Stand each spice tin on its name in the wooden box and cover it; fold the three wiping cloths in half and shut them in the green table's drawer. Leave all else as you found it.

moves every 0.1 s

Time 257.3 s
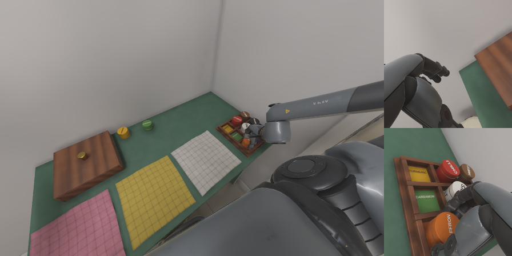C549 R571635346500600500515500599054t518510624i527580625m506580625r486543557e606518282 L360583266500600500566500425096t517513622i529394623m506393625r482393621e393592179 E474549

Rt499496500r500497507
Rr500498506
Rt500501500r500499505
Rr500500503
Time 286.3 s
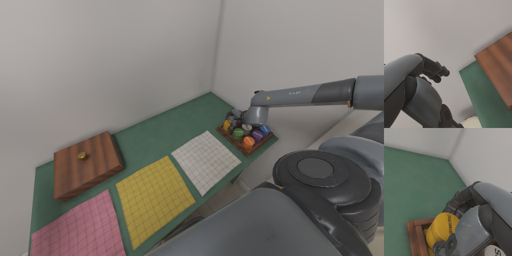C549 R551634374480597512507489599045t517516624i526577625m506578625r486543557e607533296 L360584266500600500566500425096t517513622i529394623m506393625r482393621e393592179 E474549

R500504500
R500503500
R500503499
R500504499
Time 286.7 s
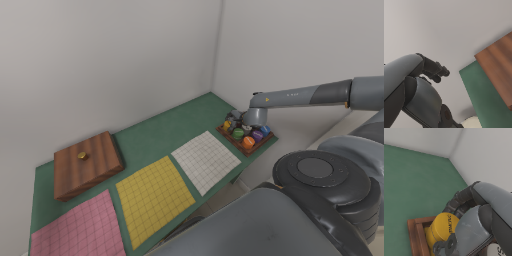C549 R551635374480597512507489599045t517516624i526577625m506578625r486543557e607533297 L360584266500600500566500425096t517513622i529394623m506393625r482393621e393592179 E474549

R500504500
R500500500
hold
hold
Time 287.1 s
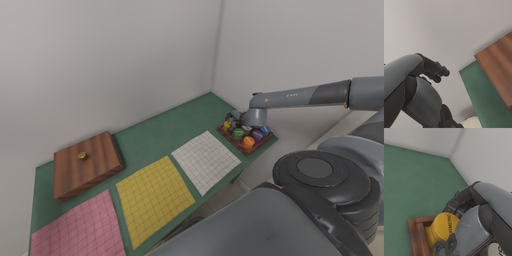C549 R551636374480597512507489599045t517516623i526577625m506578625r486543557e607534297 L361584266500600500566500425096t517513622i529394623m506393625r482393621e394592179 E474549

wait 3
Ri500491499
Rt501509499i500496500m500495499
Rt500499500i500501500m500500501
Rm500501500
Rt500499500i500502500m500502500
Rt500498500i500502500m500502500
Rt500497500i500503500m500503500
Rt500492500i501507500m500507500r500498504
Rt500494500m500505500r500497506
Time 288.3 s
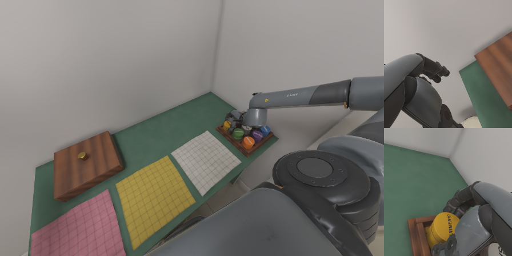C549 R551636374480597512507489599055t517511624i527582625m506583625r486543557e607534297 L360584266500600500566500425096t517513622i529394623m506393625r482393621e393592179 E474549

Rr500498507
Rr500499506
hold
hold
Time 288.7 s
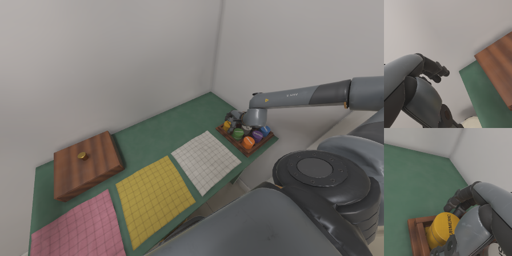C549 R551636374480597512507489599063t517507624i527586625m506586625r487540565e607534297 L360584266500600500566500425096t517513622i529394623m506393625r482393621e393592179 E474549

R500494500r500500501
R500487500r500500501
R500480500
R500474500
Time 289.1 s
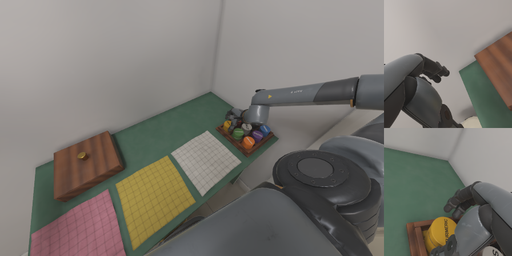C549 R551631374480597512507489599063t517507624i527586625m506586625r487540566e607532294 L360584266500600500566500425096t517513622i529394623m506393625r482393621e393592179 E474549

R497471499500499500500
R492473497
R482481495500497500500
R473490492500495499500
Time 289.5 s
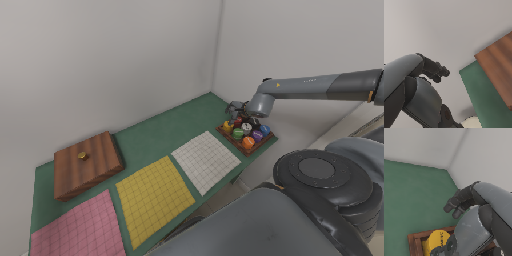C549 R547619373480597512505489599063t517507624i527586625m506586625r487540567e608528290 L360584266500600500566500425096t517513622i529394623m506393625r482393621e393592179 E474549

R467496490499495498500
R465498489499495498500
R464499488500494499500
R464498488500494499500
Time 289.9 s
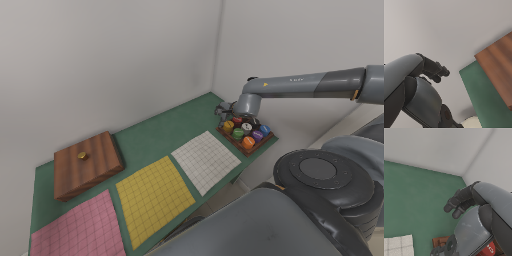C549 R532618368481598509497490599063t517507624i527586625m506586625r487540567e607531295 L361584266500600500566500425096t517513622i529394623m506393625r482393621e394592179 E474549

R465498488500495498500
R464499489500495498500
R464499489500494499500
R465498489500494499500
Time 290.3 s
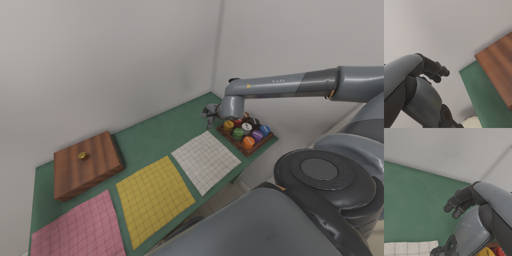C549 R516618362483598508488490599063t517507624i527586625m506586625r487540567e603535305 L361584266500600500566500425096t517513622i529394623m506393625r482393621e394592179 E474549

R465498488500495499500e483508524
R464499488500495499500e482508525
R464498488500494498500
R465499488499495498500
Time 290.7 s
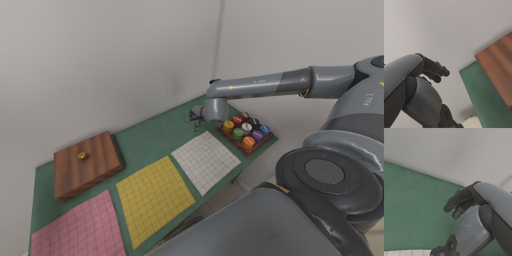C549 R500617357485599506480491597063t517507624i527586625m506586625r487540567e595540315 L361584266500600500566500425096t517513622i529394623m506393625r482393621e394592179 E474549

R465498489500495499500
R464499489500494499500
R464499488500494499500
R464498488500495498500
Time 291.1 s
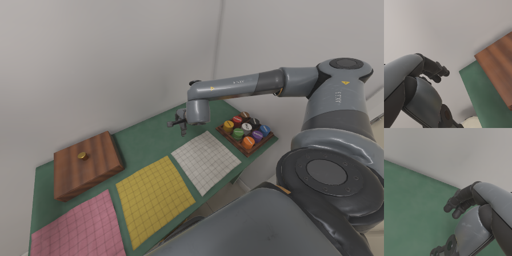C549 R484617352486599505471491595063t517507624i527586625m506586625r487540567e584545325 L361584266500600500566500425096t517513622i529394623m506393625r482393621e394592179 E474549

R465498489500495498500
R465498489500495499500
R464499488500494499500
R464498488500494499500e465505513
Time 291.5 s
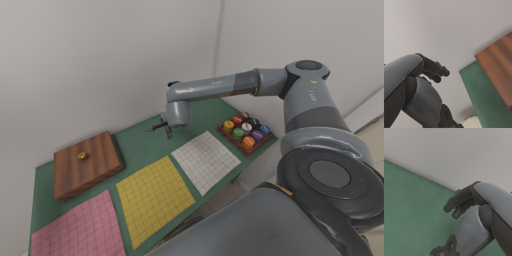C549 R469616347489599504464492593063t517507624i527586625m506586625r487540567e570549333 L361584266500600500566500425096t517513622i529394623m506393625r482393621e394592179 E474549

R465499488500495499500e465503511
R465498489500495499500
R465498489500494499500
R465498488500494499500
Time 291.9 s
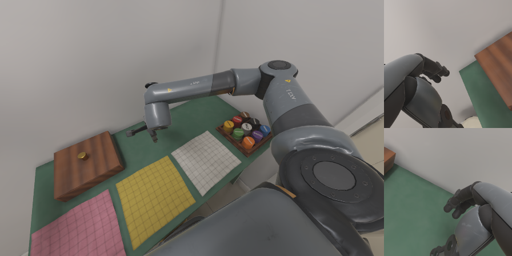C549 R453615341491600502456494589063t517507624i527586625m506586625r487540567e555550337 L361584266500600500566500425096t517513622i529394623m506393625r482393621e394592179 E474549

R464498488500495499500
R464499488500495499500
R465499488500495499500
R465498489500495499500
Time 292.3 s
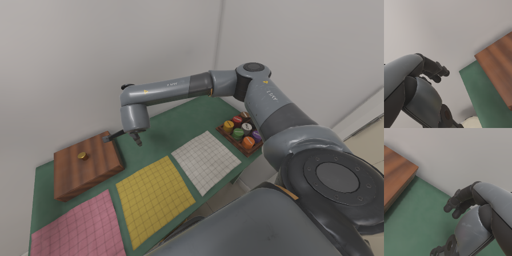C549 R437615336493600502449495586063t517507624i527586625m506586625r487540567e539552337 L361584266500600500566500425096t517513622i529394623m506393625r482393621e394592179 E474549

R465498489500494499500
R465498489500494499500
R465499488500495499500
R465498488500495499500
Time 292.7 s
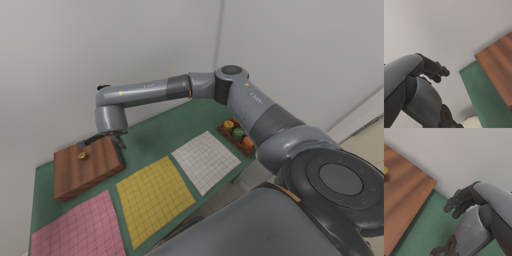C549 R421614331495600501442497581063t517507624i527586625m506586625r487540567e524553334 L361584266500600500566500425096t517513622i529394623m506393625r482393621e394592179 E474549

R464498488500494499500
R464498489500494499500
R465498489500495499500
R465498488500495499500
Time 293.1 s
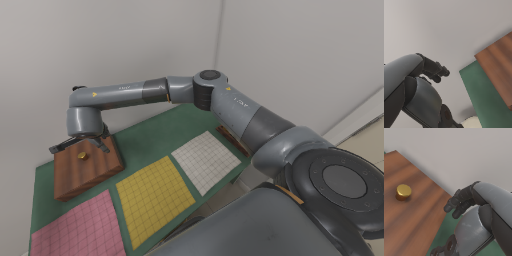C549 R406613326498600500435499576063t517507624i527586625m506586625r487540567e509553328 L361584266500600500566500425096t517513622i529394623m506393625r482393621e394592179 E474549

R464498488500495500500
R465499488500495500500
R467503490501495499500
R470508493501496499500
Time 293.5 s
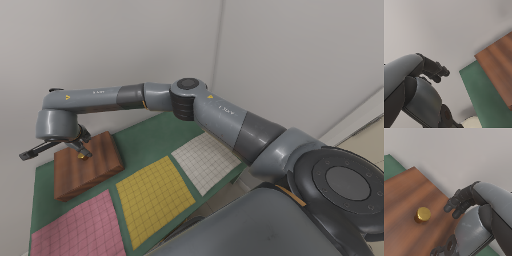C549 R390613320500600500429500571063t517507624i527586625m506586625r487540567e496554319 L361584266500600500566500425096t517513622i529394623m506393625r482393621e394592179 E474549

R475514496500498500500
R481518499
R487516500
R492512501
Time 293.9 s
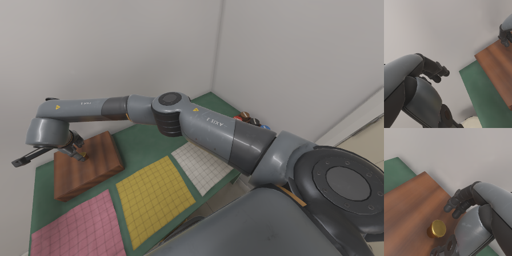C549 R381620319501600500428501569063t517507624i527586625m506586625r487540567e487558309 L361584266500600500566500425096t517513622i529394623m506393625r482393621e394592179 E474549

R496506501e495499494
hold
hold
hold
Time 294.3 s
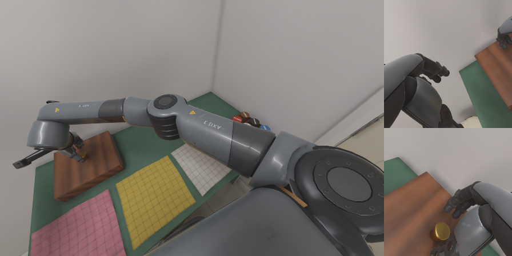C549 R380622319500600500428500569063t517507624i527586625m506586625r487540567e486558308 L361584266500600500566500425096t517513622i529394623m506393625r482393621e394592179 E474549

hold
R500501500t500503500i500497500m500497500
R500503501t500505500i500495500m500495500
R499505501t500505500
R499507501t500504500i500499500m500498499
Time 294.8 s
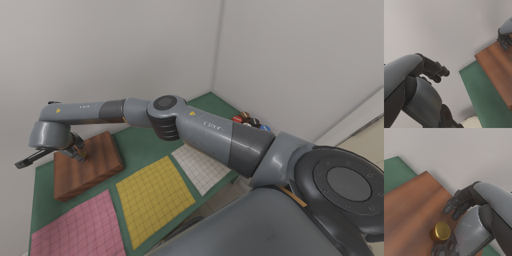C549 R380623320500600500428500569055t517511624i527582625m506582625r487540567e486559307 L361584266500600500566500425096t517513622i529394623m506393625r482393621e394592179 E474549

R499509501t500510500i500496500m500495499r500500498
R499510501t500502500i500499500m500498500r500501500
R500509501t500499500m500501500r500500501
R500507500m500502500r500500501
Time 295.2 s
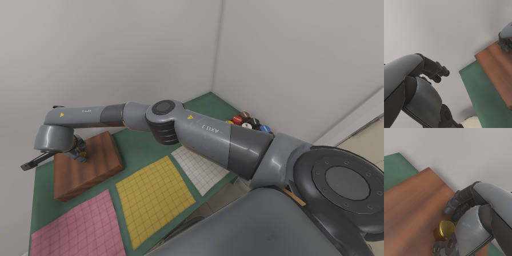C549 R380627320500600500428500569049t517515624i527581625m506580625r487541566e485561306 L361584266500600500566500425096t517513622i529394623m506393625r482393621e394592179 E474549

R500505500
R500504500
hold
hold
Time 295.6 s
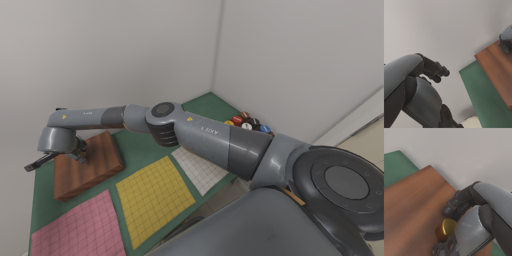C549 R380629320500600500428500569052t517513624i527581625m506581624r487540567e485562305 L361584266500600500566500425096t517513622i529394623m506393625r482393621e394592179 E474549

hold
Rt500505500i500495500m500495500
hold
Rt500505500i500495500
Rt500504500i500495500m500495500
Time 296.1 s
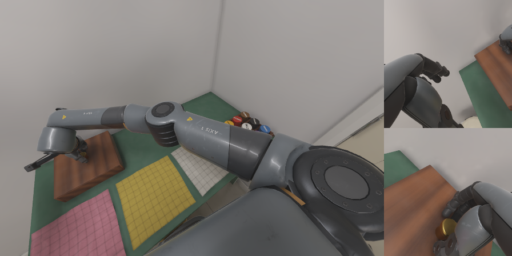C549 R380629320500600500428500569042t517517624i526576625m506576624r487540567e485562305 L361584266500600500566500425096t517513622i529394623m506393625r482393621e394592179 E474549

Rt500504500i500495500m500495500
Rt500504500i500495500
Rt500504500i499495500m500495500
Rt500504500i500495500m500496500
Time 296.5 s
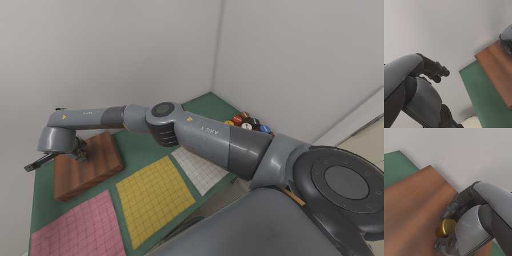C549 R380629320500600500428500569032t517522624i526570625m506570624r487540567e485562305 L361584266500600500566500425096t517513622i529394623m506393625r482393621e394592179 E474549

Rt500504500i499495500m500495500
Rt500504500i499495500m500495500
Rt500505500i499495500m500496500
Rt500500499i499494500m500495500
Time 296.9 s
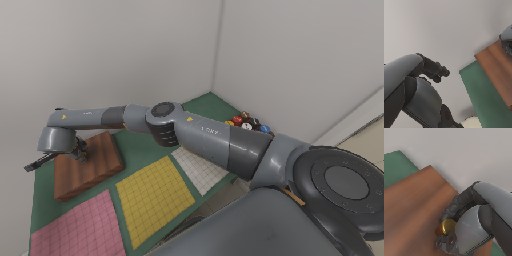C549 R380629320500600500428500569022t517525624i525563625m506565624r487540567e485562305 L361584266500600500566500425096t517513622i529394623m506393625r482393621e394592179 E474549

R500500500t500499500i499494500m500495500
Ri500496500m500495500
Ri500500499m500495500
Rt500507499i500495498m500498499
Rt502519496i499490497m500494497r500500498
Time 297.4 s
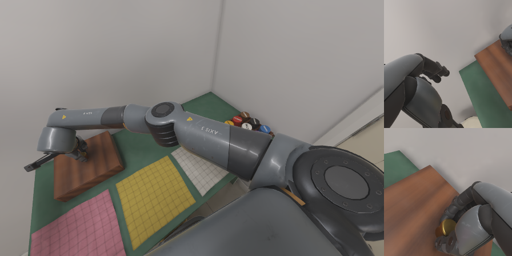C549 R380629320500600500428500569019t517525624i525561625m506560625r487540567e485562305 L361584266500600500566500425096t517513622i529394623m506393625r482393621e394592179 E474549

Rt502525493i499486496m500491495r500500497
hold
Ri499486495m500489495r500500497
Ri499486495r500500497
hold
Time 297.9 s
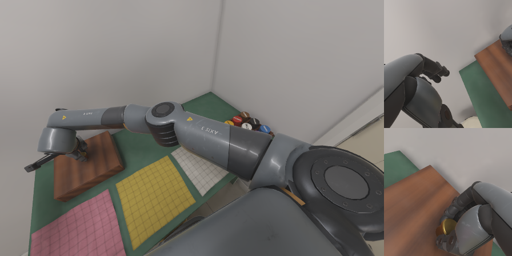C549 R379629320500600500428500569016t516527623i525559625m506559624r487540562e485562305 L361584266500600500566500425096t517513622i529394623m506393625r482393621e394592179 E474549

Rr500500497
hold
hold
R501499500t503523493m500490496r500501497
hold
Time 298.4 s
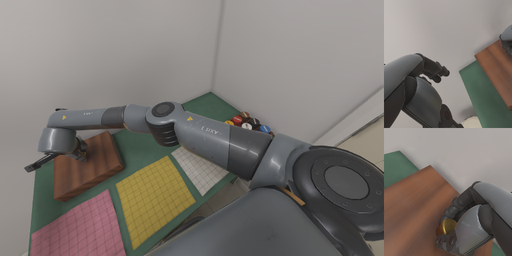C549 R380629320500600500428500569016t516527623i525559625m506559624r487541558e485562305 L361584266500600500566500425096t517513622i529394623m506393625r482393621e394592179 E474549

hold
R501496500
R501493500r500501499
R501489499
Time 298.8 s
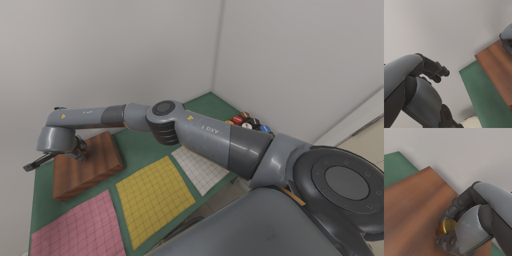C549 R380628320500600500428500569016t516527623i525560625m506560624r487542557e485561306 L361584266500600500566499425096t517513622i529394623m506393625r482393621e394592179 E474549

R501486499
R501483499t503525491i499484494m500488494r500501500
R501481499t504528490i499482493m500486493
R503481500t504531488i498481492m500485492e504485506
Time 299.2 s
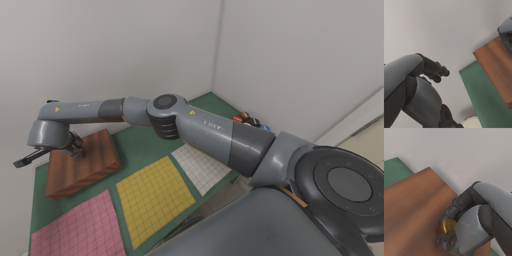C549 R380621319500600500428500569015t517528623i525560625m506560625r486543556e486558307 L361584266500600500566500425096t517513622i529394623m506393625r482393621e394592179 E474549

R505484499t504530488
R508486499
R510487499500501500500
R512489499500502500500
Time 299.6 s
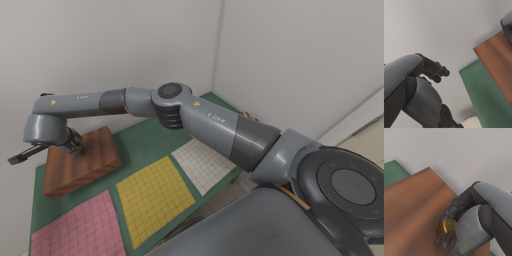C549 R384615319500600500429500570015t517529623i525560625m506560624r486543556e489553312 L361584266500600500566499425096t517513622i529394623m506393625r482393621e394592179 E474549

R514491499500502500500
R515491499500502500500
R516492498500502500500
R517492498500502499500
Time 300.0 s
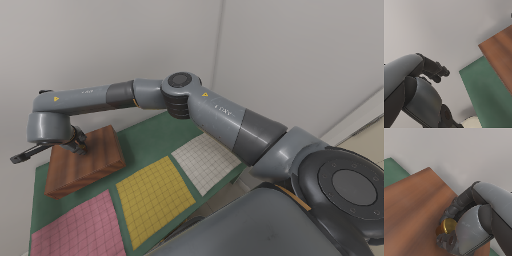C549 R390612319500600500431499572015t517529623i525560625m506560624r486543556e494549317 L361584266500600500566499425096t517513622i529394623m506393625r482393621e394592179 E474549

R516492498
R516492498499502500500
R516493498499502500500
R515493499500502499500
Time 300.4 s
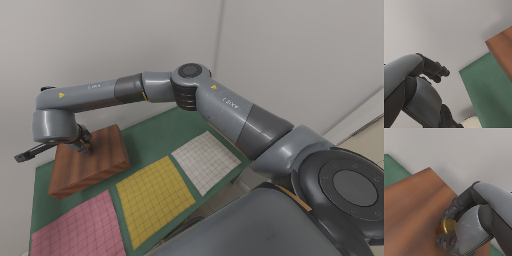C549 R397610318500600500433500574015t517529623i525560625m506560624r486543556e499546321 L361584266500600500566499425096t517513622i529394623m506393625r482393621e394592179 E474549

R513493499
R509494499500501500500
R506496499
R504497499
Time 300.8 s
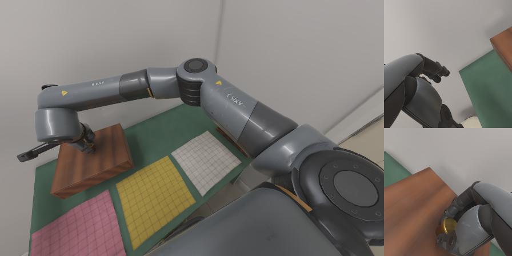C549 R401608318500600500434500575015t517529623i525560625m506560624r486543556e502544323 L361584266500600500566500425096t517513622i529394623m506393625r482393621e394592179 E474549

hold
hold
hold
hold
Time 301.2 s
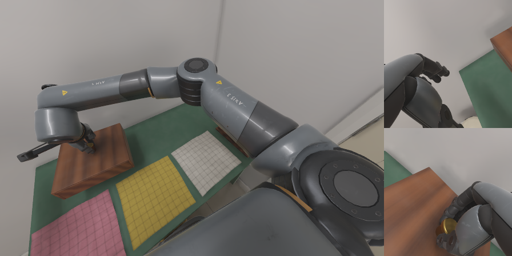C549 R401608318500600500434500575015t517529623i525560625m506560624r486543556e502544324 L361584266500600500566500425096t517513622i529394623m506393625r482393621e394592179 E474549

R504498501500501500500
R509498503501502500500
R515498505502502501500
R520498507502502501500
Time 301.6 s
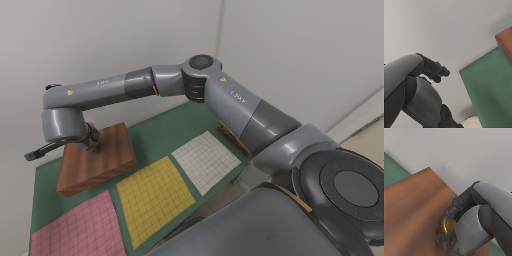C549 R406608319499600502436498577015t516529623i525560625m506560624r486543556e505543325 L361584266500600500566499425096t517513622i529394623m506393625r482393621e394592179 E474549

R524498508502503501500
R526498509502504501500
R527498509502504501500
R527498509502504500500
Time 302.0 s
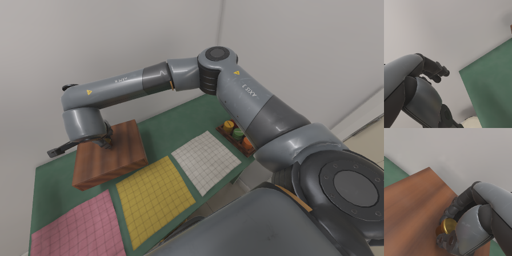C549 R417608324497600505440494580015t516529623i525560625m506560624r486543556e514540330 L361584266500600500566499425096t517513622i529394623m506393625r482393621e394592179 E474549

R527498509502504500500
R526498509502504501500
R527498510502507500500
R527498510501510499500
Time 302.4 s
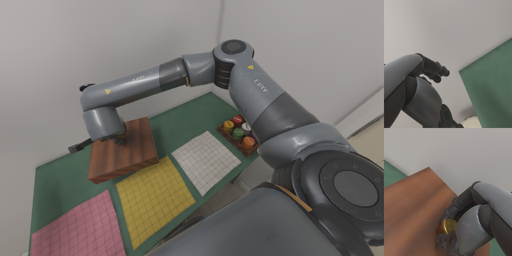C549 R428608328497600508448492585015t516529623i525560625m506560624r486543556e523538333 L361584266500600500566500425096t517513622i529394623m506393625r482393621e394592179 E474549

R526498510500511500500
R525498510500511500500
R526498510500511499500
R527499510500511499500
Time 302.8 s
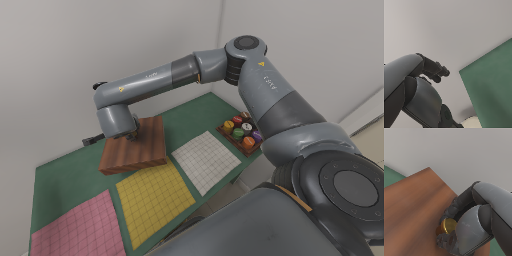C549 R440607333499600509463492593015t516529623i525560625m506560624r486543556e530536334 L361584266500600500566500425096t517513622i529394623m506393625r482393621e394592179 E474549

R526499510500511500500
R526499510500510500500
R526498510500510499500
R526498510500511499500
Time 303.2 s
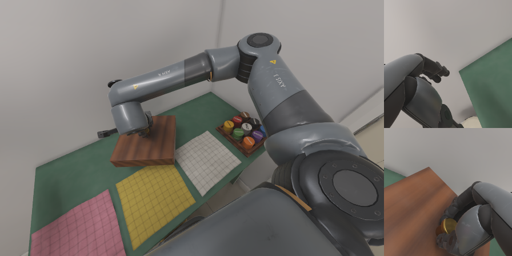C549 R451607338500600509478492597015t516529623i525560625m506560624r486543556e538535335 L361584266500600500566500425096t517513622i529394623m506393625r482393621e394592179 E474549

R526499510500511500500t505529489m500484491
R526499510500511500500
R526498510500511499500
R526498510500511499500
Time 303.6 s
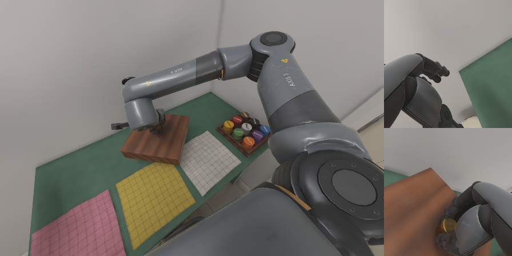C549 R463607342502600508495492600015t517528623i525560625m506559624r486543556e545535335 L361584266500600500566500425096t517513622i529394623m506393625r482393621e394592179 E474549

R526499510500511500500
R526499510500511500500
R526498510500511499500
R526498511500511499500
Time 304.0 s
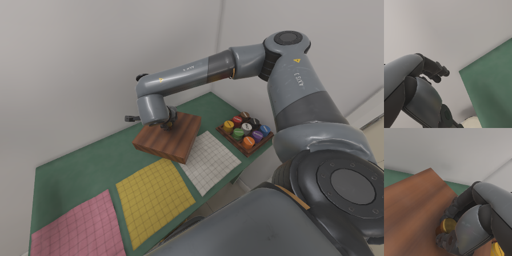C549 R474607347503600508512492599015t517528623i525560625m506559624r486543556e552534335 L360584266500600500566500425096t517513622i529394623m506393625r482393621e394592179 E474549

R526499510500511500500
R526499510500511500500
R526498510500511500500
R526498510500511500500
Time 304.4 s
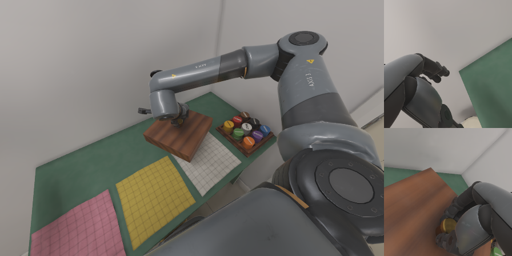C549 R486607352504600507529492595015t517528623i525560625m506559624r486543556e560534333 L361584266500600500566500425096t517513622i529394623m506393625r482393621e394592179 E474549

R526498510500511499500
R526499510500511499500
R526499510500511500500
R527499509500510500500
